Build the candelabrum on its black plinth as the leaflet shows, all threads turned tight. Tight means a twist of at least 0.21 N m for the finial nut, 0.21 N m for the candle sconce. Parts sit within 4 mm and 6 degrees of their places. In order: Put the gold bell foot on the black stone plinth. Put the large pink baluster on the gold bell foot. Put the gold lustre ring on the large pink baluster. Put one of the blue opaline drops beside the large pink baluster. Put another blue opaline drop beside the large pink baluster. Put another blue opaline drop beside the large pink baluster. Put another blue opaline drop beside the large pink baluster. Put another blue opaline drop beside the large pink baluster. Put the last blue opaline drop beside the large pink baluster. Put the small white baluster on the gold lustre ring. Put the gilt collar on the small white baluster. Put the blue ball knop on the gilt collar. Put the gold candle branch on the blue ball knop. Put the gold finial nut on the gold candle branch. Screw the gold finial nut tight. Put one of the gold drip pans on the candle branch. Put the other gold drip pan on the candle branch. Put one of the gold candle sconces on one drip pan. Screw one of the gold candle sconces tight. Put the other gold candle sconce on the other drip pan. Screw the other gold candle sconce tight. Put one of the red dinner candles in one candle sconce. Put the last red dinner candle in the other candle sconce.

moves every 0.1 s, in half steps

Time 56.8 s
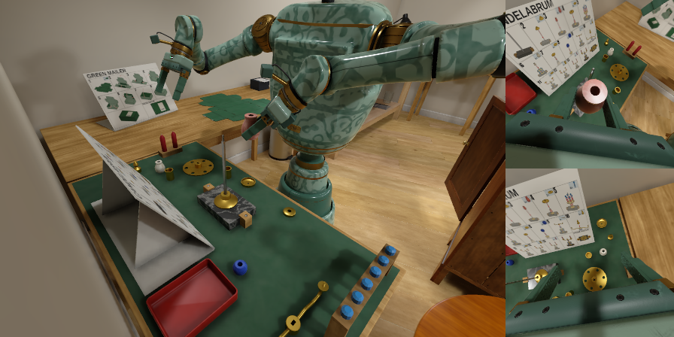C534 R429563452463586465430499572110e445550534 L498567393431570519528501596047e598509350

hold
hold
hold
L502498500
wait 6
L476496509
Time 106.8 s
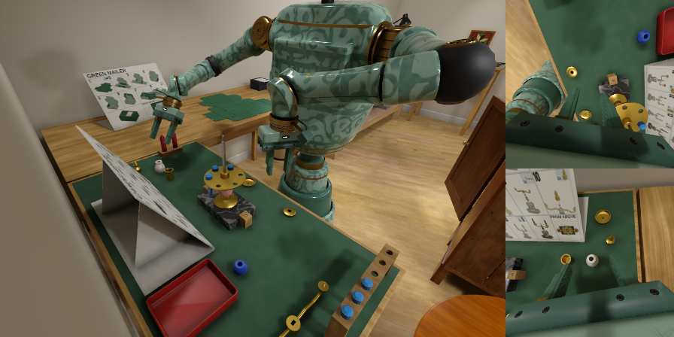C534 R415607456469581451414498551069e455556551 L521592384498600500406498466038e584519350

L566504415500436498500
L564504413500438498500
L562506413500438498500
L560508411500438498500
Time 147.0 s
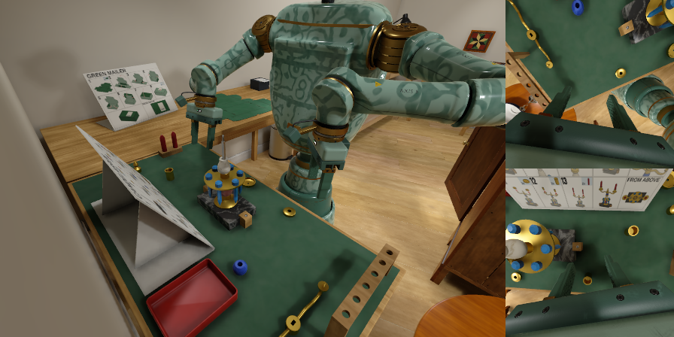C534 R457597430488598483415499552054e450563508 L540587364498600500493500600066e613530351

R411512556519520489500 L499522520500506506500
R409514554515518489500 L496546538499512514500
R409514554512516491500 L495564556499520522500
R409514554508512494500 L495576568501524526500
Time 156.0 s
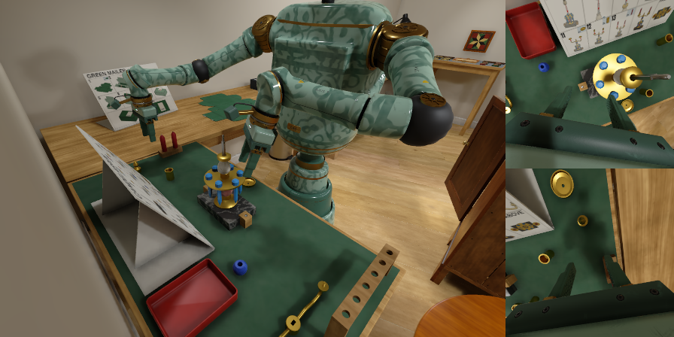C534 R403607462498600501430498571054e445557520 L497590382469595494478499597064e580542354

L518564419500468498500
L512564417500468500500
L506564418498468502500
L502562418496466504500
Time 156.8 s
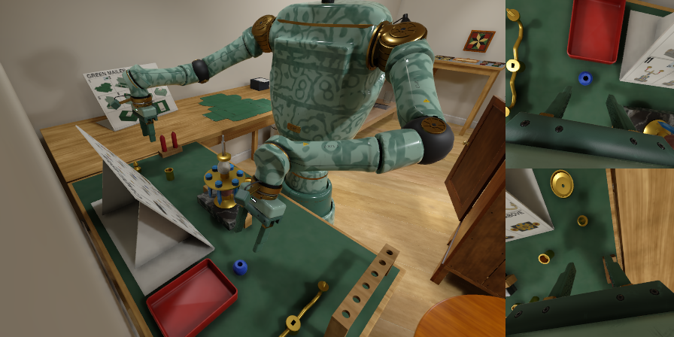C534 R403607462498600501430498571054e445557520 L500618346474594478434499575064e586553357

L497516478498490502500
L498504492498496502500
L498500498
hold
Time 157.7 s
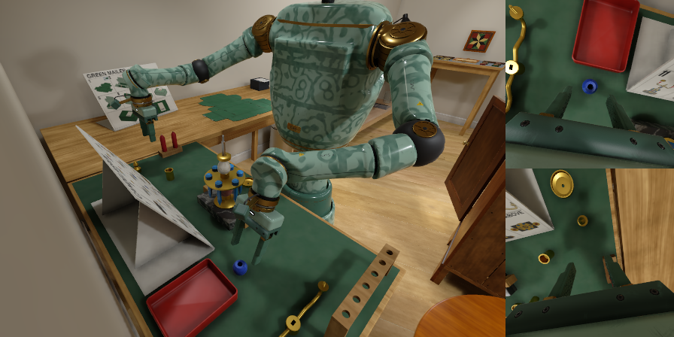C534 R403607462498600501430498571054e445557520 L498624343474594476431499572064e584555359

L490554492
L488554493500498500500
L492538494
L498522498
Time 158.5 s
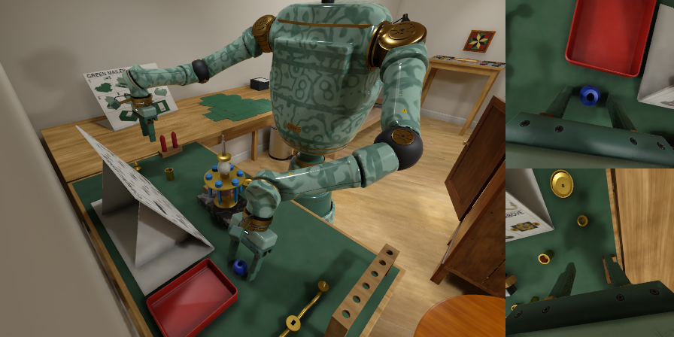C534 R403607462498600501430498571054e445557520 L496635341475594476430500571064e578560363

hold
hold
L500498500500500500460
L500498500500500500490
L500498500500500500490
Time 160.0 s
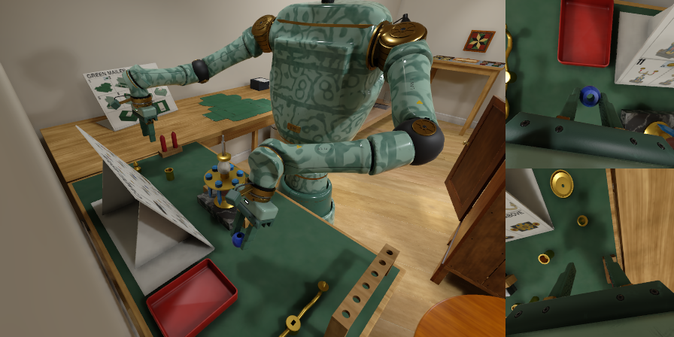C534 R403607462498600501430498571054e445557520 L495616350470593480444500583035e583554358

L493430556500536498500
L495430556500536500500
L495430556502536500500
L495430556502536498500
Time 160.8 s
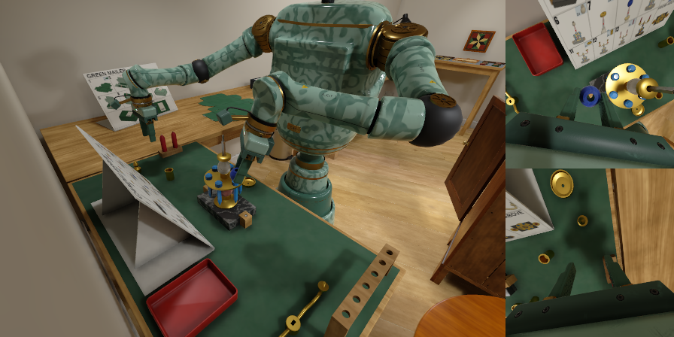C534 R403607462498600501430498571054e445557520 L492586374464593498494500600035e582541354

L495430556500536500500
L495430556500536498500
L497434552500532498500
L496442546500528500500
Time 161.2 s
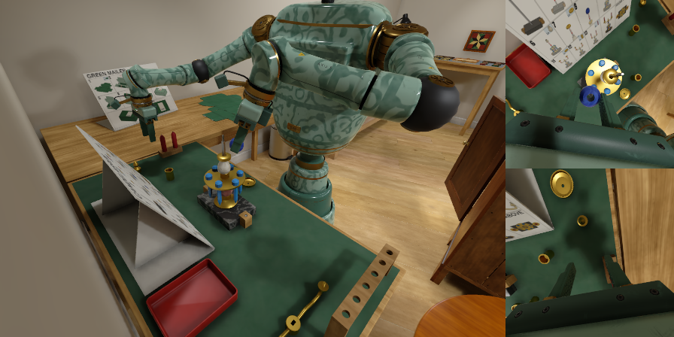C534 R403607462498600501430498571054e445557520 L491571386465594506520501598035e577533353

L498462532500520500500
L499480516500510500500
L500490508502504500500
hold
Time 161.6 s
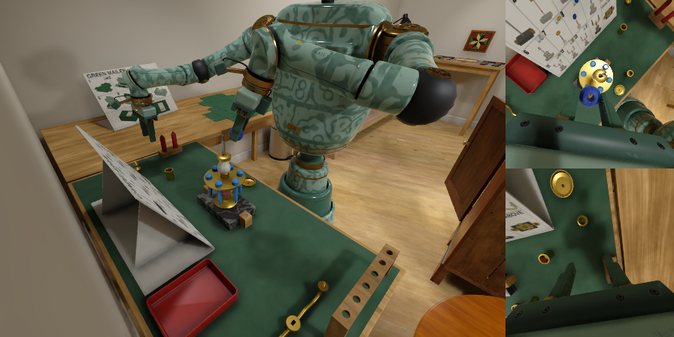C534 R403607462498600501430498571054e445557520 L491567389466594509527501596035e574530353

hold
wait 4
L487498515
L471500529500502500500
L464500538
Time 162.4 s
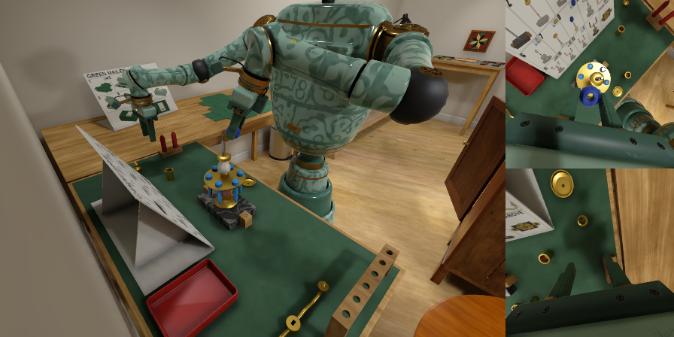C534 R403607462498600501430498571054e445557520 L488567392466594509527500596035e570530355

L464500538
L473504527
L487510517500500502500
L496514506
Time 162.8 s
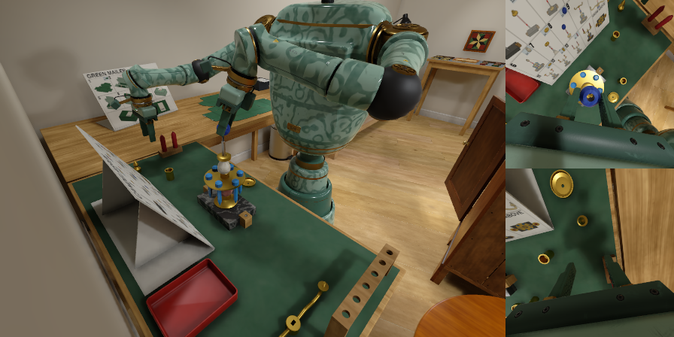C534 R403607462498600501430498571054e445557520 L482569399466594509528501596035e563531358

L500516502
hold
L502502500
hold
hold
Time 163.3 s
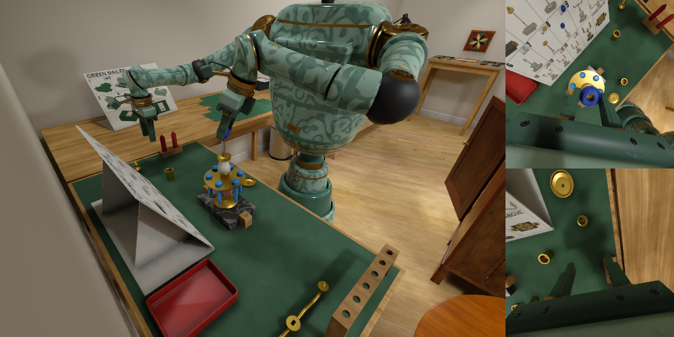C534 R403607462498600501430498571054e445557520 L482571399466594509528501596035e563532358

L500528500
L500558502
L500560502
L502548500
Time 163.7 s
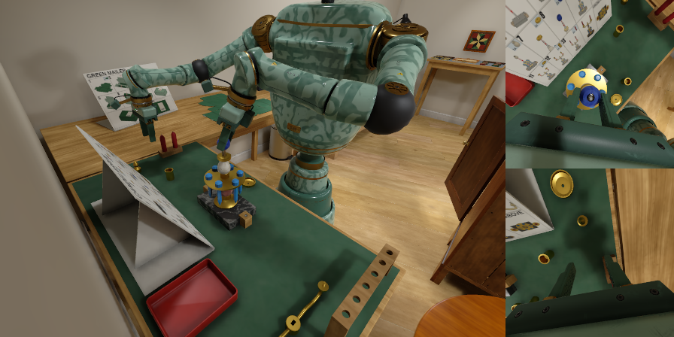C534 R403607462498600501430498571054e445557520 L482581399466594509528501596035e564539359

L502530500
L502512500500500500521
hold
L500500500
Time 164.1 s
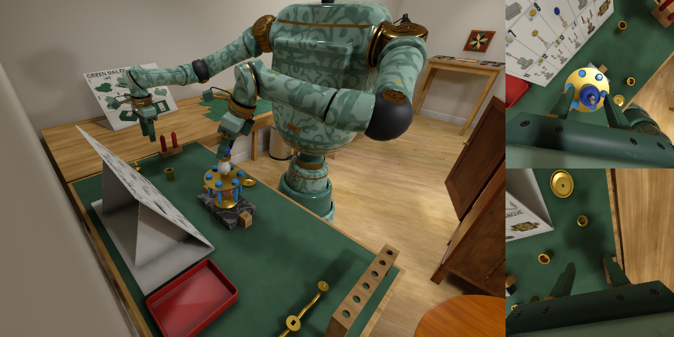C534 R403607462498600501430498571054e445557520 L482585399466594509528501596056e565541360

hold
hold
hold
L510472500
L518448495500498500504
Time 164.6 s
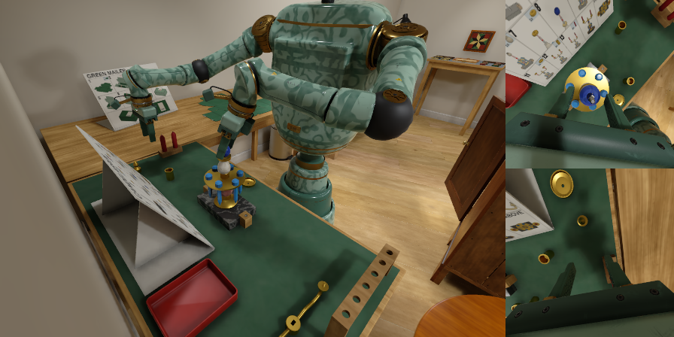C534 R403607462498600501430498571054e445557520 L482583399466594509528501596056e565540359

L525452487500488500500
L529470477500478496500
L536492462500460492500
L544508452500444492500
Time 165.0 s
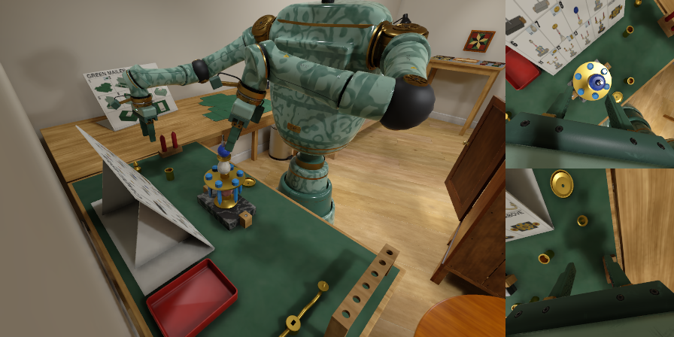C534 R403607462498600501430498571054e445557520 L489576393467594503509500600060e570533356

L550516448502438490500
L551518445502434490500
L550518448504432490500
L546516450504432490500
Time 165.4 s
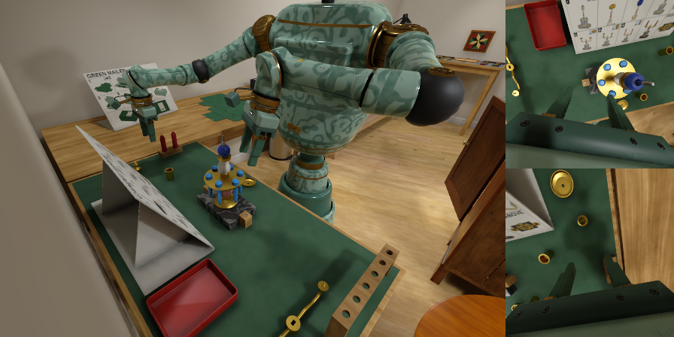C534 R403607462498600501430498571054e445557520 L500580381475596491460499592060e577530352

L542516454504432492500
L538514458506434494500
L532514462506434494500
L528514465506432496500
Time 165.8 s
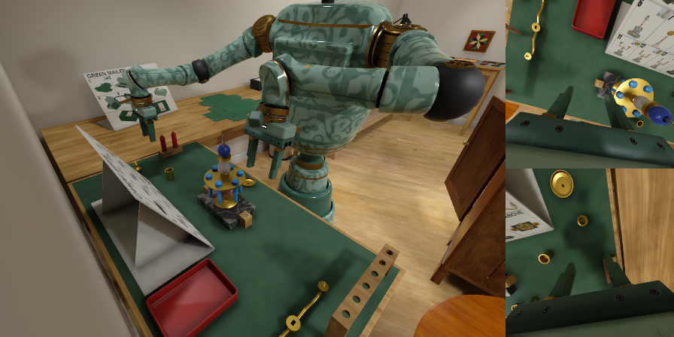C534 R403607462498600501430498571054e445557520 L508584372487598485420498560060e582526351

L526516467506432496500
L525516471506434496500
L523514471506434498500
L525514471506434500500
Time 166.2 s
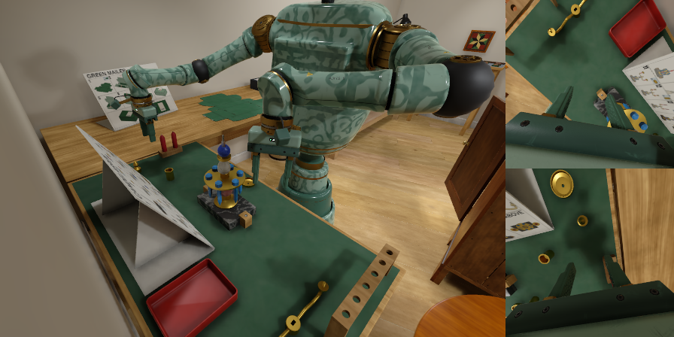C534 R403607462498600501430498571054e445557520 L513587364497599486401499512060e584525350

L525514471506434500500
L525514471506432500500
L523514469506432502500
L524516467504434502500
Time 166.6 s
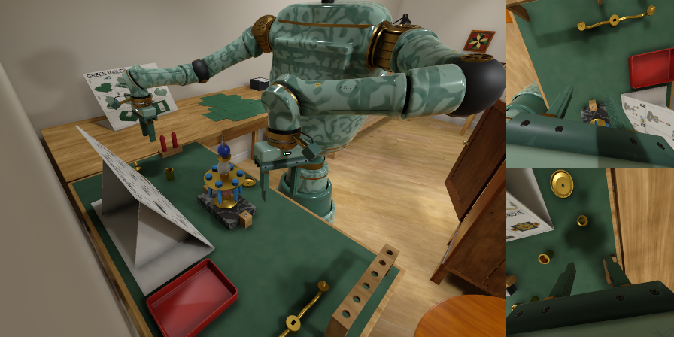C534 R403607462498600501430498571054e445557520 L518591357502600491408499460060e588524350

L526518463504434502500
L526518461504432504500
L526518461504432504500
L526518457502434504500
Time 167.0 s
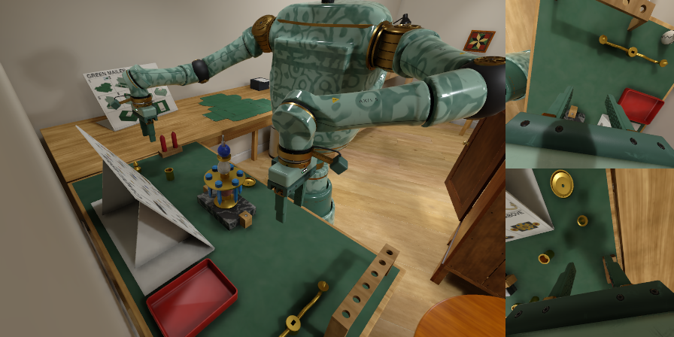C534 R403607462498600501430498571054e445557520 L524595349503600497441499419060e594525349

L526518453502434504500
L528518451502434504500
L530518449500434504500
L530520449500434504500
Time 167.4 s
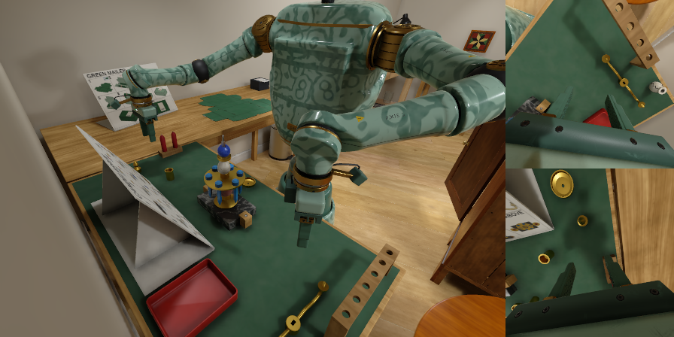C534 R403607462498600501430498571054e445557520 L530599337501600500489500401060e599526349

L531522444500434502500
L531520442500434502500
L528516449498444502500
L522514459498456502500
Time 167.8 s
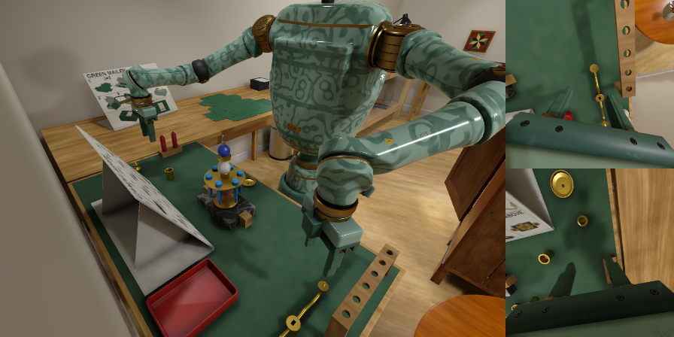C534 R403607462498600501430498571054e445557520 L537604325499600500537500407060e602528349

L513508477500474502500
L506502492500490500500
L502500498498496500500
hold
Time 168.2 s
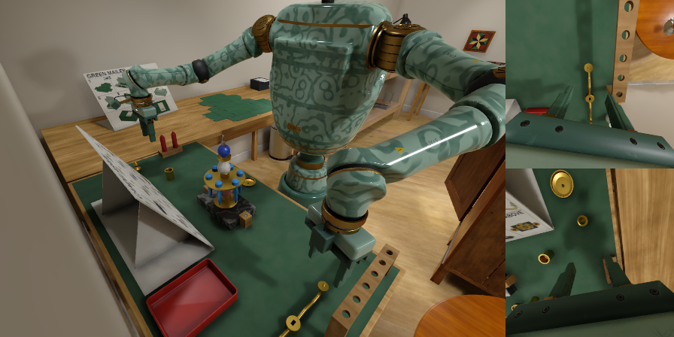C534 R403607462498600501430498571054e445557520 L539605322499600500549501413060e603528350

hold
hold
B501500500
B505500500
B510500500
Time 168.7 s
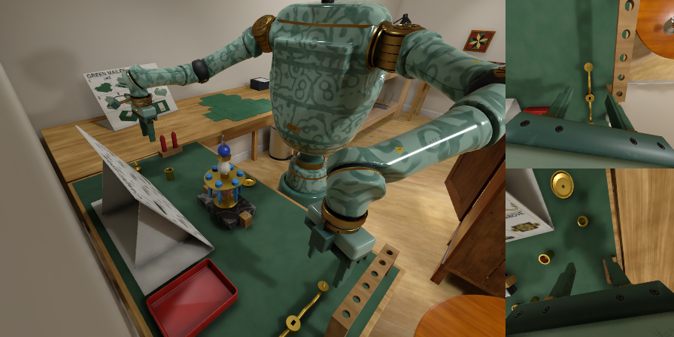C534 R402607461498600501430498571054e445557520 L538605321498600499549500413060e602528349

L498500498 B515501500
B519501500
B521500500
B521500500
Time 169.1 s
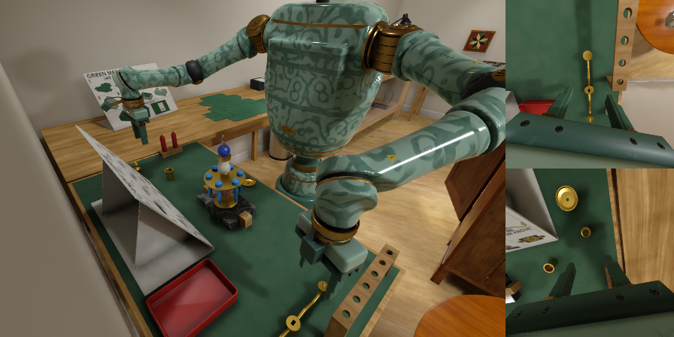C534 R397607455498600501430498571054e439557514 L532605315498600500549500413060e597528343

B521501500
B519501500
B515500500
B511500500
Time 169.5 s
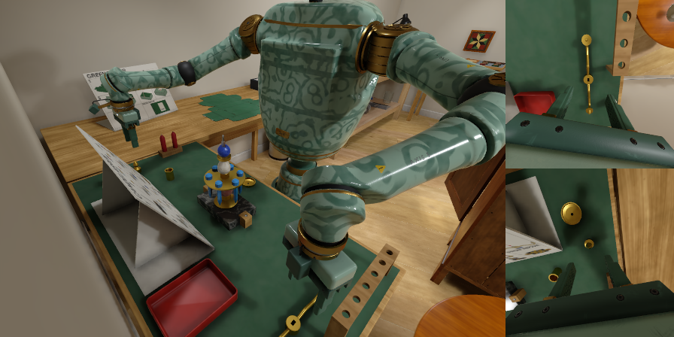C534 R391607449498600501430498571054e434557508 L526606309499600500549500413060e591528337

B506500500
hold
hold
hold
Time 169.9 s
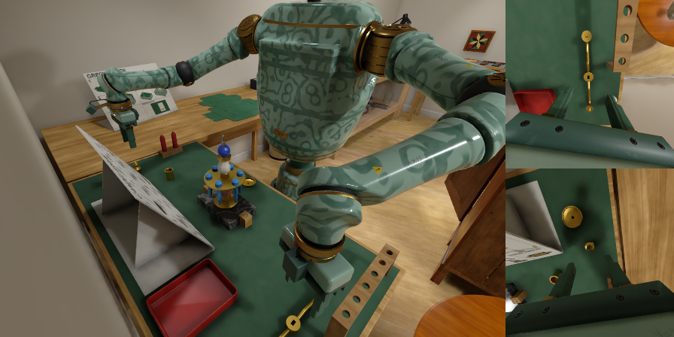C534 R390607449498600501430498571054e432557507 L526605309498600500549500413060e590528336

hold
L498520502
L498542502
L498554504
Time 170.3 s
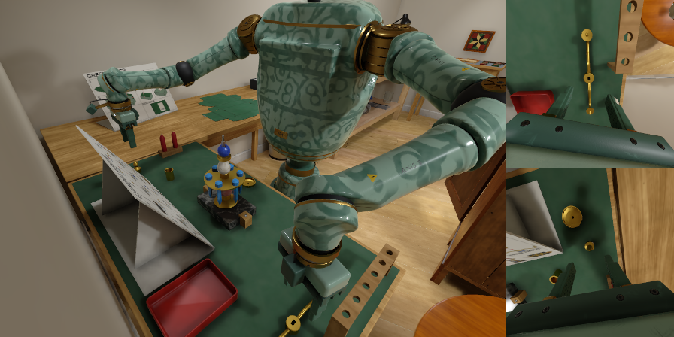C534 R390607449498600501430498571054e433557507 L525610309499600500549500413060e589531337

L498556502
L498544502500500500500
L500524502
L500510502
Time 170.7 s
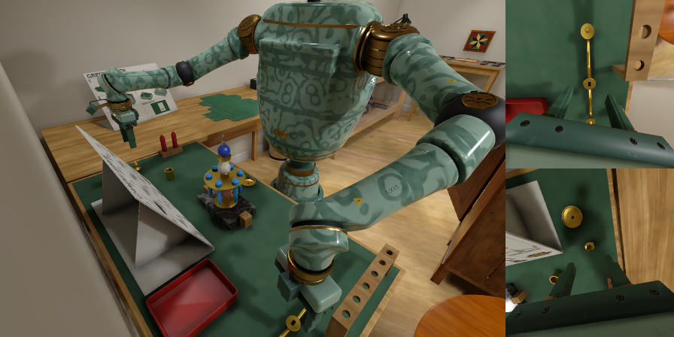C534 R390607449498600501430498571054e433557507 L525620309499600500549500413060e586536337

hold
L500500500
hold
hold
L500522502
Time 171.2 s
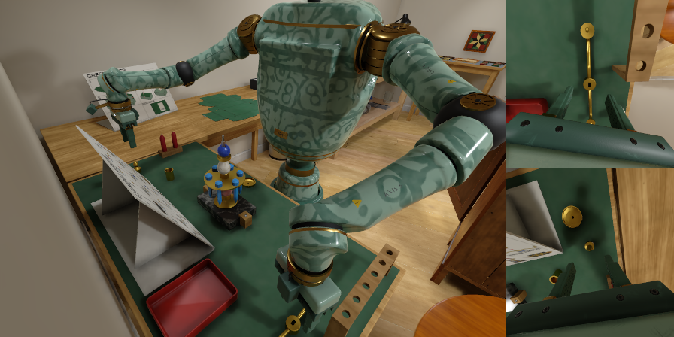C534 R390607449498600501430498571054e433557507 L525620309499600500549500413060e586536337

L498544500500500498500
L500556500
L500556500
L502540500
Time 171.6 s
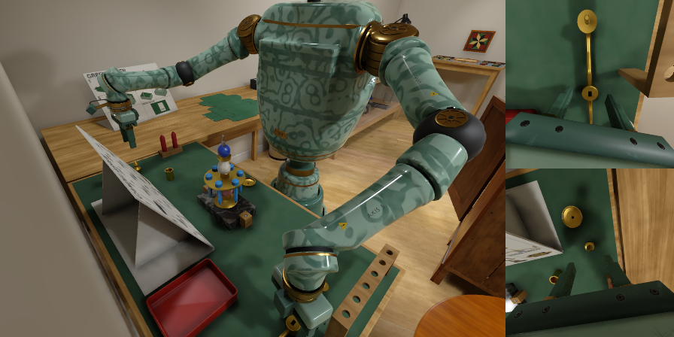C534 R390607449498600501430498571054e433557507 L524633309500600500549500413060e581542339

L502522500
L500510502
L500506500498498500460
L500504500500498500460
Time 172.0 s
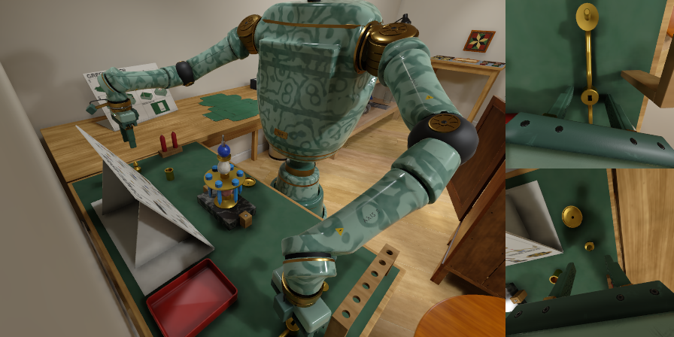C534 R390607449498600501430498571054e433557507 L524636309500600500549500413043e580544340

L502502500500500500460
L502500500500500500471
L502500500500500500500
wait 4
L500474502500502500500
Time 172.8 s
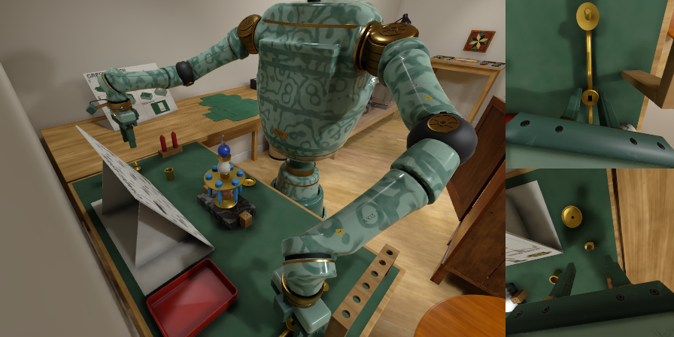C534 R390607449498600501430498571054e433557507 L524636309500600500549500413029e580545340

L496446508500504500500
L483434529500516500500e519458489
L473434553500528500500e510460490
L463434568500536500500e502466492
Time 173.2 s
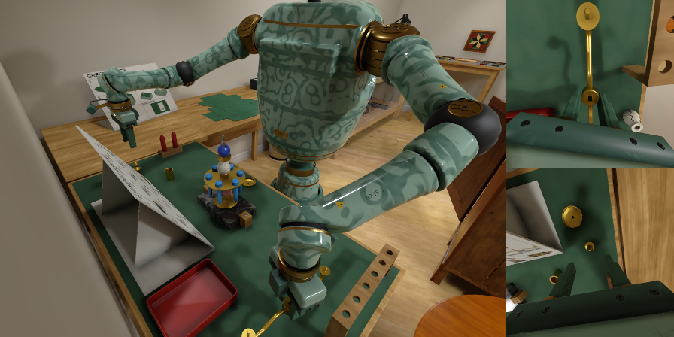C534 R390607449498600501430498571054e433557507 L522625314500600499541500409029e583537338

L462436574502540498500e492470494
L458438578502540498500e484472495
L456436580502540500500
L458436580500542500500
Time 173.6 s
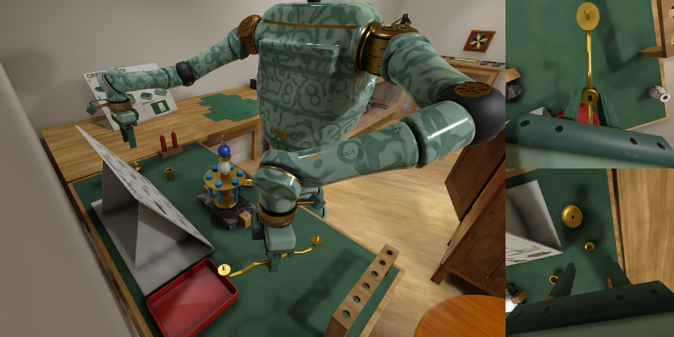C534 R390607449498600501430498571054e432557507 L512610332501600499509499400029e581531337

L460436578500540498500
L460434578500538498500
L462430578502536500500
L464428576502532500500
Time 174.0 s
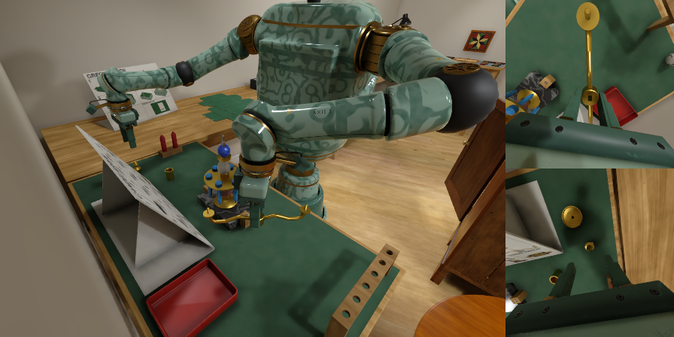C534 R390607449498600501430498571054e432557507 L504596349501600499480499402029e573525337

L466426574500528500500
L469424572500526500500
L471422571500524500500
L471422571500522500500
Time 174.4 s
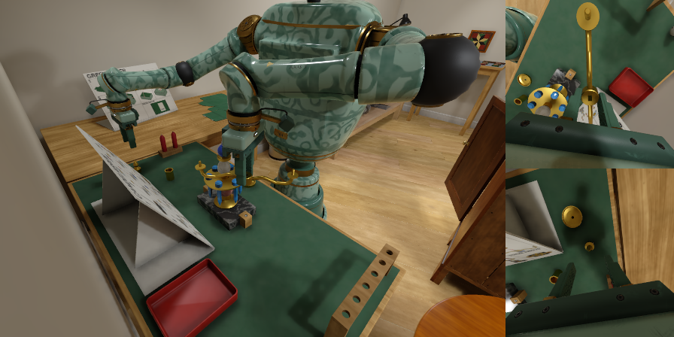C534 R390607449498600501430498571054e432557507 L497580365501600498461499408029e563516339

L470424574500522500500
L466436580502526500500
L462450586502534500500
L458468590500542502500
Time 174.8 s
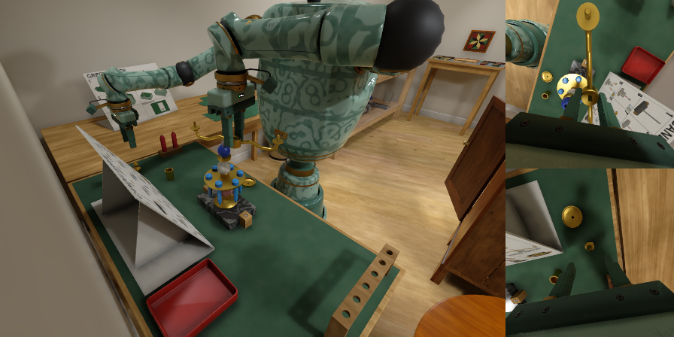C534 R390607449498600501430498571054e432557507 L489567382501600498442499418029e550506345

L456486590500546502500
L458502586502548502500
L464514576502546502500
L476512551502532502500
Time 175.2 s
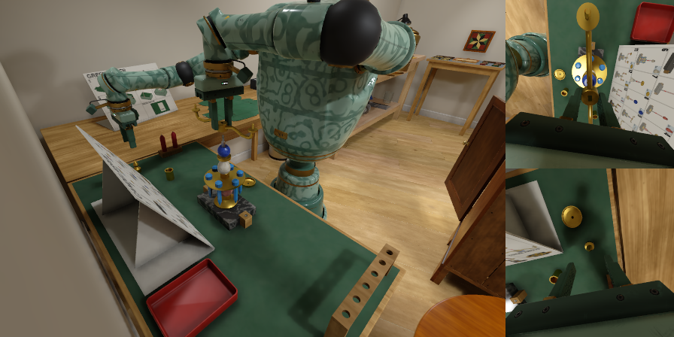C534 R390607449498600501430498571054e432557507 L480567401500600499417499444029e535509355

L487506525502516502500
L496502508
L500500504
hold
